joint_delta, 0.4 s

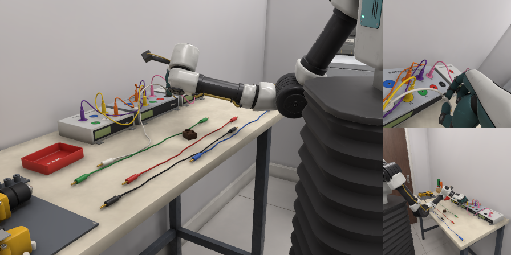R joints 18 16 86 -41 -83 85, 493 -485 88, 24 -34 -91, 3 -93 36, 1, tips 18 35 106, 19 57 108, 7 45 62, -11 43 56, -22 42 51. Torso joints 362. Base. Camera 357 710 390, 5 -94 -33, -100 -5 -1

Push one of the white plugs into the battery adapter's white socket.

R588442387422509701499t502509496i501491495m500500500r500500500l500500501 B500500500
